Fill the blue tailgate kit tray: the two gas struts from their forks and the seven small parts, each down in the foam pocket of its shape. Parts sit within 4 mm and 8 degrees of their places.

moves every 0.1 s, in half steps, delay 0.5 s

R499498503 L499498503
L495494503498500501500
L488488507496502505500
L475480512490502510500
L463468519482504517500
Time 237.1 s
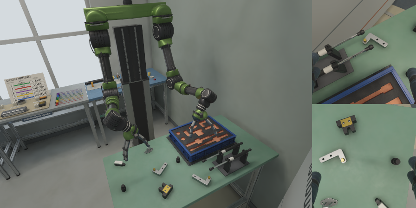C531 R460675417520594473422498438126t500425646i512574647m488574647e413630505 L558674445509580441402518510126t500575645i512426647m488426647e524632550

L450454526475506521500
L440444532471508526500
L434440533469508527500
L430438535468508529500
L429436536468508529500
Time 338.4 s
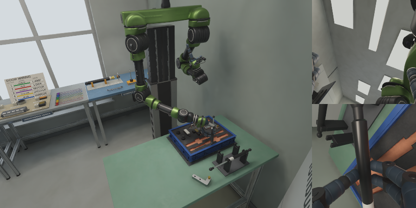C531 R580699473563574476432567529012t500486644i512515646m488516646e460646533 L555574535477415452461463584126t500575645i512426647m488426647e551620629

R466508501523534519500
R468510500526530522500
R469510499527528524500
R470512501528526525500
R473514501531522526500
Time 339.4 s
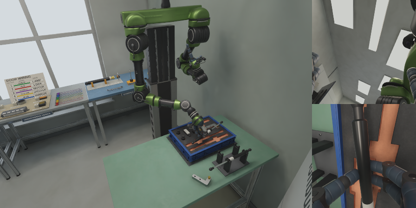C531 R564704474524594477449532580012t500486644i512515646m488515646e462646531 L555574535477415452461463584126t500575645i512426647m488426647e551620629

R498504501512504509500
R498502501507502505500
R497500499504502502500
hold
hold
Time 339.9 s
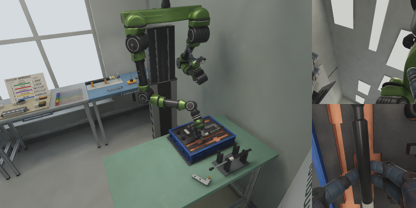C531 R560708474506600497455506589012t500486644i512515646m488515646e471646527 L555574535477415452461463584126t500575645i512426647m488426647e551620629

hold
R501508502
R502518503498500501500
R502522503
R501518502
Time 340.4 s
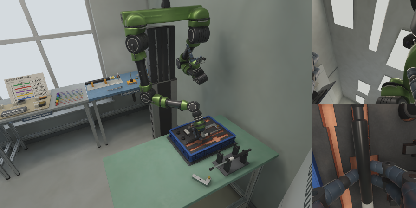C531 R560708474502600501457500590012t500486644i512515646m488515646e473646526 L555574535477415452461463584126t500575645i512426647m488426647e551620629

R500514500
R498514501t500520491i500481491m500480491
Rt500507498i500493498m500493498
Rt500499500i500501500m500501500
Rt500498500i500502500m500502500
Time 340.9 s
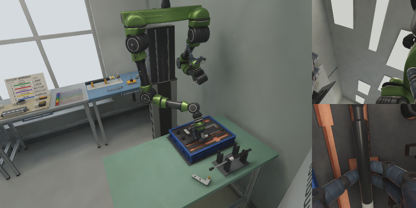C531 R560712475501600500457500590012t500486644i512515646m488515646e474646526 L555574535477415452461463584126t500575645i512426647m488426647e551620629

Rt500497500i500503500m500503500
Rt500498500i500503500
R500500500t500498500m500503500
Rt500497500i500503500m500503500
Rt500497500m500503500
Ri500504501m500504500
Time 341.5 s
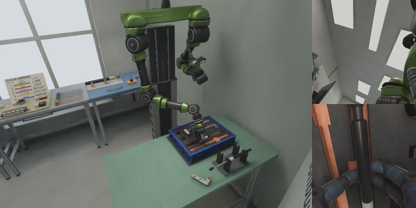C531 R560714475501600500457500590016t500484644i512517646m488517646e474646526 L555574535477415452461463584126t500575645i512426647m488426647e551620629

Rt500496500
hold
Rt500496501i500504501
Rm500503501
Ri500504501
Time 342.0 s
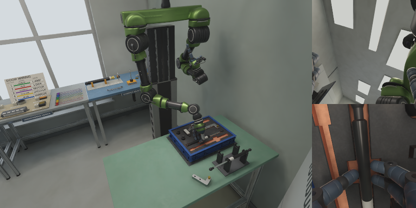C531 R560714475502600500457500590017t500483643i512518645m488518645e474646526 L555574535477415452461463584126t500575645i512426647m488426647e551620629

Rt500496502m500503502
R498498501i500505501
R498482501t500495502
R498464501497500499500t500490502i500509501m500508501
R500458500487500494500t500490501i500508501m500508500
R500460500476500486500t500494501i500504501m500505500
R503464498468498479500t500498500i500501500
R508460493463498475500
R512460489462496473500
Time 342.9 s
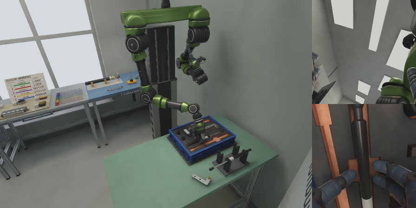C531 R560710475502600499457502590031t500476645i512524646m488523647e474646526 L555574535477415452461463584126t500575645i512426647m488426647e551620629

R513458483462496473500
R518456478463494475500
R525452474463494475500
R531450469461492476500
R540448461461492476500
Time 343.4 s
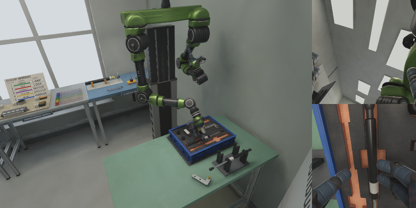C531 R562702473517596476458529586037t500472645i512527646m488527647e464646530 L555574535477415452461463584126t500575645i512426647m488426647e551620629

R556448452462492478500
R570448442463492480500
R586452433469492486500
R597462428477492492500
R603470425486492496500
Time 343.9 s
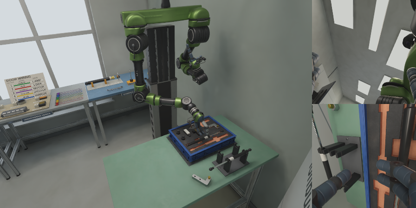C531 R569690466536579451463560571037t500472645i512527646m488527647e461646532 L555574535477415452461463584126t500575645i512426647m488426647e551620629

R603478425492494502500
R592482431496494505500
R578484444
R557488458500496504500
R539490471
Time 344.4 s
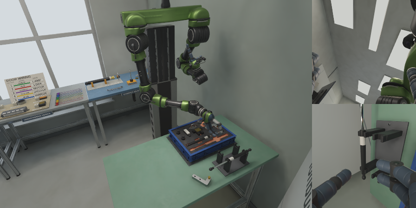C531 R591680449547563438465578553037t500472645i512527646m488527647e477645525 L555574535477415452461463584126t500575645i512426647m488426647e551620629

R519494485
R506496494
hold
hold
hold
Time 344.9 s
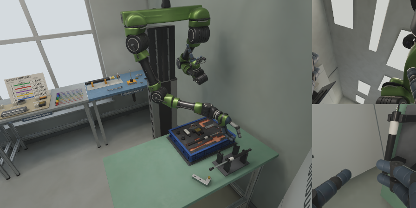C531 R606677438547564439461577551037t500472645i512527646m488527647e496640516 L556574535477415452461463584126t500575645i512426647m488426647e551620629

R498502501 L498504501
R498514501e500516500 L498514501e500516500
R498530501e500532500 L498530501e500532500
R498548501e500546500 L496546500e503546501
R498558501e502548499 L496558500e502550499
R498556501e502548499 L497558502e502550499
R498552501e500548500 L498554501e499550498
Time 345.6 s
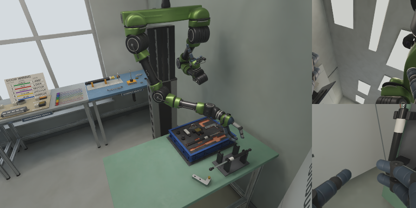C531 R607677437547564439461577551037t500472645i512527646m488527647e497640516 L555574535477415452461463584126t500575645i512426647m488426647e550621629

R498548501e500548500 L498550501e499550498
R498548501e500550500 L497548499e500550500
R498546501e500550500 L497546502e500550500
R498544501e498550501 L497544502e500550500
R498536501e498550501 L497538502e498548501
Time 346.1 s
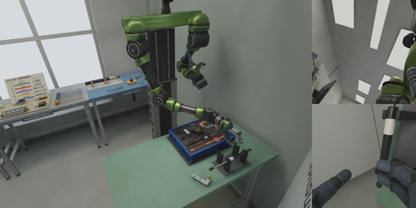C531 R607689437547564439461577551037t500472645i512527646m488527647e497651515 L555586535477415452461463584126t500575645i512426647m488426647e551632629

R498524501e497538502 L498524501e500536500
hold
L497502502
hold
hold
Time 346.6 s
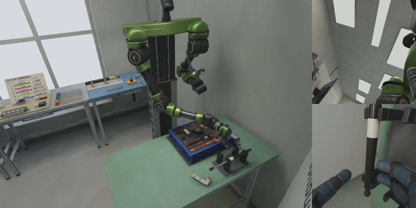C531 R607700437547564439461577551037t500472645i512527646m488527647e497662515 L555597535477415452461463584126t500575645i512426647m488426647e551643629

hold
R500500500500506500500
R503500501500514500500
R505500501500522500500
R508500502500526500500
R507502501501526502500
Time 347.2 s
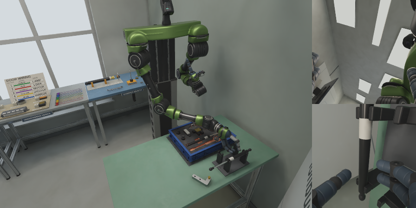C531 R607702437547564439461577551037t500472645i512527646m488527647e497665516 L555599535477415452461463584126t500575645i512426647m488426647e551646629

R508504498501520502500
R507512489
R507520480500506500500t500504500i500496500m500496500
R508520474t500512500i500488500m500488500
R508520477m500488500
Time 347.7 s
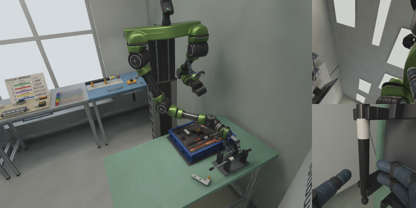C531 R608702437538564433469577556037t500472645i512527646m488527647e504662515 L555599535477415452461463584126t500575645i512426647m488426647e551646629

R504512486i500492500m500492500
Rt500508497i500494498m500493498
Rt500518491i500486494m500486494
Rt500527485i500478490m500478490
Rt500527485i500478490m500477489
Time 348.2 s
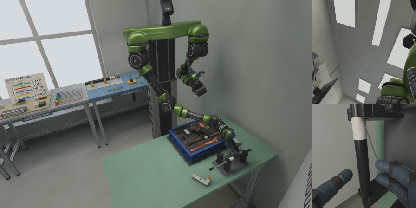C531 R611706434532564431473577558025t500479645i512521647m488521647e511657512 L555599535477415452461463584126t500575645i512426647m488426647e551646629

Rt500527485i500476489m500476489
Rm500476488
hold
hold
R498480501
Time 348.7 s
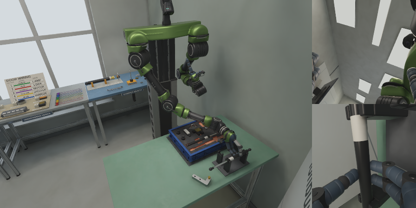C531 R611707432532564431473577558013t500486644i512515646m488515646e512656511 L555599535477415452461463584126t500575645i512426647m488426647e551646629

R498462501
R495442503504502502500
R490438510508504507500
R482442538520506514500
R475458565529506518500
R470472589535504521500
R469486598538502522500
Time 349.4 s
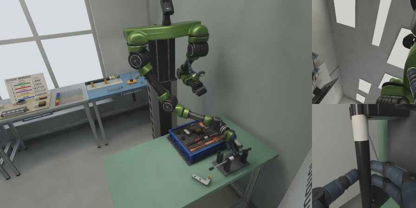C531 R611702432532565431472576559012t500486643i512515646m488515646e511658512 L556599535477415452461463584126t500575645i512426647m488426647e551646629

R464498599540502521500
R463510597541500520500
R462522591541500520500
R463530588541500520500
R463536581540500518500
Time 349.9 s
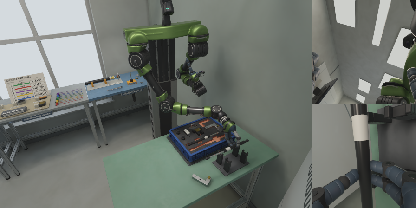C531 R606694444521580444467560573012t500486643i512515646m488515646e506661517 L555599535477415452461463584126t500575645i512426647m488426647e551646629

R465538573539500519500
R473536557535500517500i500475488
R480532541530500515500
R488528523522500510500
R491522512516500507500
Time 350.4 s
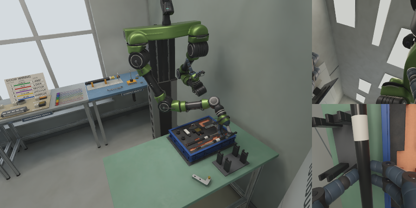C531 R598699466507596472460529587012t500486643i512515646m488515646e504662520 L555599535477415452461463584126t500575645i512426647m488426647e551646629

R495512503509500504500
hold
hold
hold
R498508501
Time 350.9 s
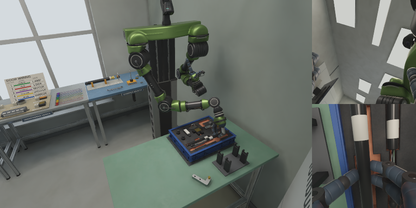C531 R593707477496600495457503590012t500486643i512515646m488515646e505662519 L555599535477415452461463584126t500575645i512426647m488426647e551646629

R498518501
R498522501
R498518501
R498512501
R497512502t500520490i500481491m500481492
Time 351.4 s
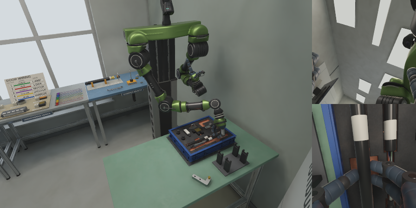C531 R593709477495600498458500591012t500486643i512515646m488515646e506661518 L555599535477415452461463584126t500575645i512426647m488426647e551646629

Rt500507498i500493498m500493498
Rt500499500i500501500m500501500
Rt500498500i500502500m500502500
Rt500498499i500503500m500504500
Rm500503500
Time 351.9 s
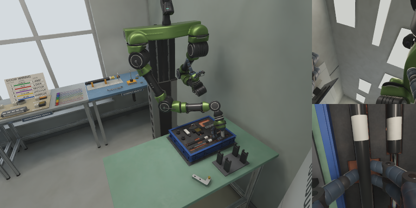C531 R593713477495600498458500591012t500486644i512515646m488515646e505662518 L555599535477415452461463584126t500575645i512426647m488426647e551646629

Ri500502500m500503500
Rt500499500m500503500
Ri500502500
Rm500503501
Rt500499500i500502500m500503501
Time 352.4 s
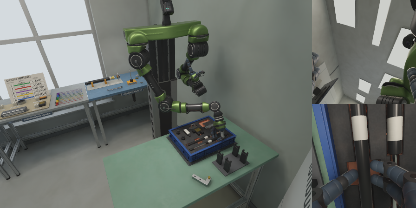C531 R593714477495600498458500591018t500482643i512518646m488517646e505662519 L555599535477415452461463584126t500575645i512426647m488426647e551646629

Rm500504501
Ri500502500
Rt500498501
R498496501i500502501m500504502
R498480501m500505502
R498464501501500497500t500493502i500508501m500510502
R496460498498502485500t500493501i500506500m500509500
R493468495498506471500t500494501i500505500m500504500
R488474491497510463500t500496500
R484478488495512459500m500499500
R481480483496512456500t500499500
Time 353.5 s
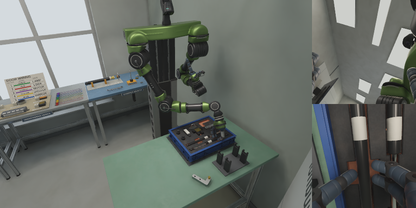C531 R593711478495600498458500591025t500480644i512521646m488522647e505662518 L555599535477415452461463584126t500575645i512426647m488426647e551646629

R477480476496512456500
R471480470496514456500
R470480467496514456500
R464482461498516455500
R459484452499516457500
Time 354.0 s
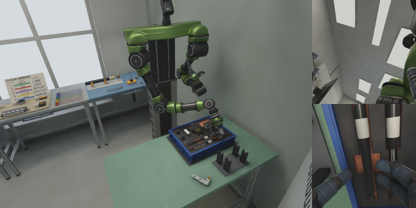C531 R592705476519598495465512593036t500473645i512526646m488526647e492667521 L555599535477415452461463584126t500575645i512426647m488426647e550646629

R451486443500520459500
R445490432501522461500
R437496418503526464500
R430502406504530470500
R428510398507532480500
